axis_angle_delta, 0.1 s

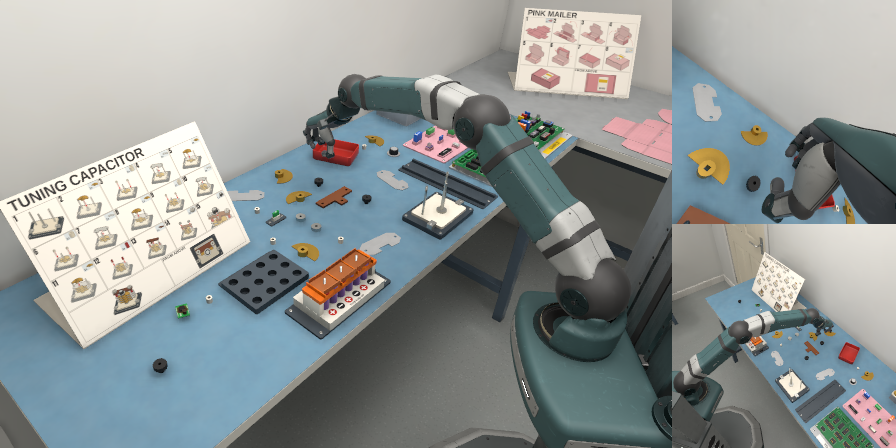R 579 -536 104, 0 1 -100, 67 -74 -1, 22, tips 17 21 107, 17 72 107, 6 44 74. Base. Camera 454 678 797, 5 -80 -60, -100 -8 3

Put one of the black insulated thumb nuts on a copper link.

position: 0.1 -0.9 -3.3; rotation: -0.99 0.08 -0.09 0.9; thumb: 0.0 0.0 0.0; index: 0.0 0.0 0.0; middle: 0.0 0.0 0.0
base: 0.0 0.0 0.0
